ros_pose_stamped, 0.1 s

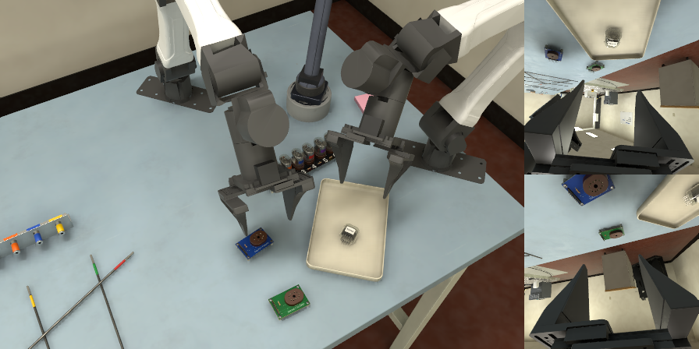R 396 40 120, 48 43 -77, -67 74 0, 75. L 271 173 121, 71 -5 -70, 17 98 11, 75. Camera 794 179 787, -57 -21 -79, -34 94 0
right_pose: {position: {x: 0.3964, y: 0.0395, z: 0.1199}, orientation: {x: -0.339, y: 0.876, z: 0.123, w: 0.320}}
right_gripper: {position: 0.0747}
left_pose: {position: {x: 0.2709, y: 0.1733, z: 0.1212}, orientation: {x: 0.103, y: 0.916, z: 0.019, w: 0.387}}
left_gripper: {position: 0.0750}

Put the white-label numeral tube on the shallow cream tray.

finished: true
